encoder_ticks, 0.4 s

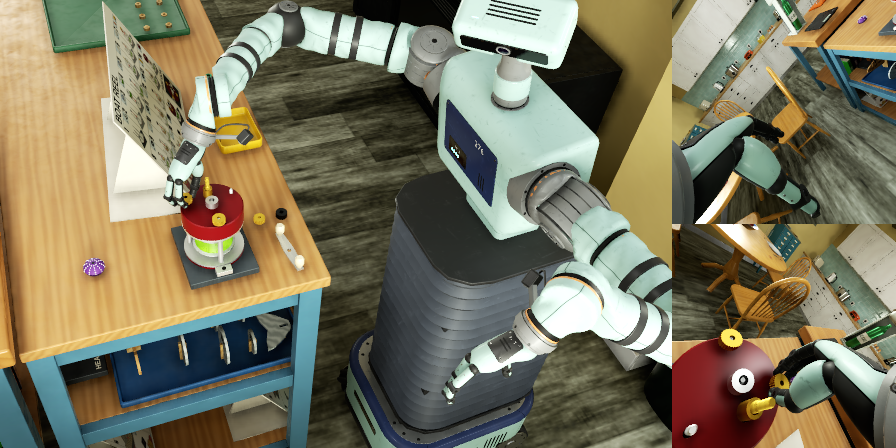R joints 91 57 -71 86 100 -66 40, 627 -143 155, -1 0 -100, 87 49 -1, 15, tips 13 28 103, 20 54 105, 5 57 105. L joints -26 83 65 123 121 -99 53, 356 449 248, 0 0 -100, -100 0 0, 81, tips 13 10 103, 18 -89 104, 3 -90 105. Torso joints 215. Base. Camera 842 876 1188, -32 -61 -73, -92 39 8
3084,2700,1239,3023,3183,1296,2505,15,13,28,103,20,54,105,5,57,105,1747,2995,2784,3446,3425,917,2649,81,13,10,103,18,-89,104,3,-90,105,215,0,0,2048

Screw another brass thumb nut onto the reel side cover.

3231,2600,1062,3030,3126,964,3394,1,15,37,101,19,49,103,5,49,102,1747,2995,2786,3448,3426,916,2650,81,13,10,103,18,-89,104,3,-90,105,215,0,0,2048
